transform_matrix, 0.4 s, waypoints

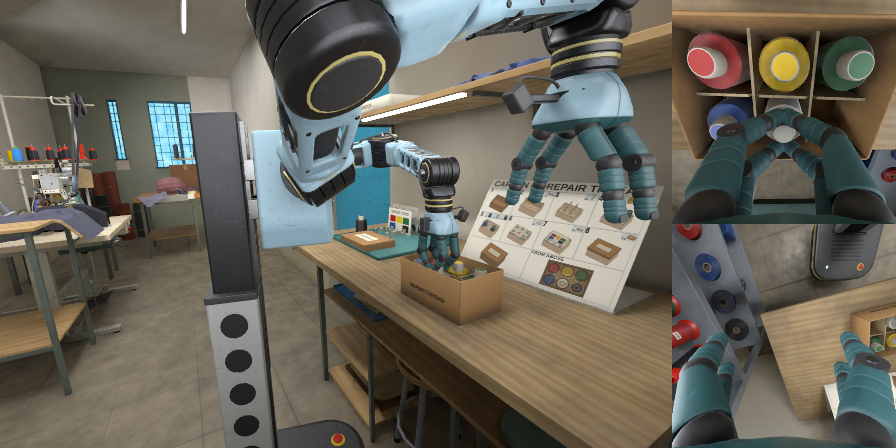R 335 -441 295, 0 0 -100, 0 100 0, 112, tips 19 -66 131, 19 66 131, -19 66 131, -19 -66 131. L 360 -110 97, 1 -1 -100, 25 -97 1, 0, tips 19 3 130, 19 -6 131, -19 -5 131, -19 5 131. Base. Camera -2 -739 354, 19 96 -20, 98 -20 -5
right matrix: -1.000 -0.001 -0.002 0.335 -0.001 1.000 0.002 -0.441 0.002 0.002 -1.000 0.295; gripper: 0.112; thumb: 0.019 -0.066 0.131; index: 0.019 0.066 0.131; middle: -0.019 0.066 0.131; ring: -0.019 -0.066 0.131
left matrix: 0.968 0.252 0.008 0.360 0.252 -0.968 -0.012 -0.110 0.005 0.014 -1.000 0.097; gripper: 0.000; thumb: 0.019 0.003 0.130; index: 0.019 -0.006 0.131; middle: -0.019 -0.005 0.131; ring: -0.019 0.005 0.131
base: 0.000 0.000 0.000

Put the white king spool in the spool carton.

right matrix: -1.000 -0.001 -0.001 0.335 -0.001 1.000 0.001 -0.441 0.001 0.001 -1.000 0.295
left matrix: 0.968 0.252 0.002 0.361 0.252 -0.968 -0.003 -0.110 0.001 0.003 -1.000 0.094; thumb: 0.019 0.004 0.129; index: 0.019 -0.002 0.128; middle: -0.019 -0.002 0.128; ring: -0.019 0.002 0.128
